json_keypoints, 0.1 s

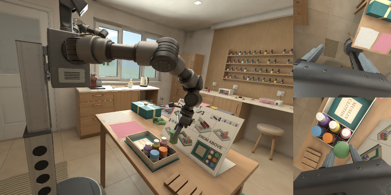R 470 -526 134, -21 23 -95, 73 69 0, 44. L 429 428 467, 0 0 -100, 0 -100 0, 110. Base. Camera -50 -936 466, 59 78 -22, 80 -59 8
{"right": {"points": [495.0, -552.9, 248.0, 446.3, -547.7, 133.9, 492.7, -504.0, 133.9]}, "left": {"points": [428.6, 427.9, 587.0, 428.6, 362.9, 467.0, 428.5, 492.9, 467.0]}, "base": [0.0, 0.0, 0.000]}

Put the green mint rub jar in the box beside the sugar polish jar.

{"right": {"points": [482.8, -557.4, 231.2, 437.6, -549.2, 117.1, 476.6, -511.8, 117.1]}, "left": {"points": [428.2, 427.9, 586.9, 428.1, 362.9, 466.9, 428.1, 492.9, 466.9]}}
